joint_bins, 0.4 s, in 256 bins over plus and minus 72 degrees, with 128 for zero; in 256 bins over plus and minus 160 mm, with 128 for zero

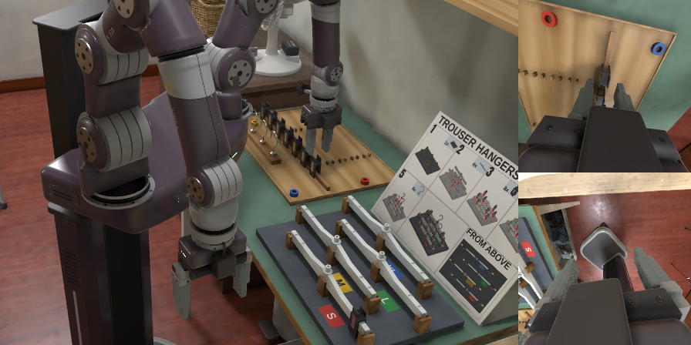R joints 20 4 27 124 0 25 12, 310 -278 212, 0 0 -100, -52 -85 0, 94. L joints 63 23 40 108 1 10 -103, 198 456 96, 0 0 -100, -63 -78 0, 36. Torso joints 768. Base. Camera 692 -936 931, -36 76 -53, 89 46 6

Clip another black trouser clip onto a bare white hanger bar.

128 128 128 128 128 128 128 255 128 130 129 127 128 127 128 98 128 128 128 128
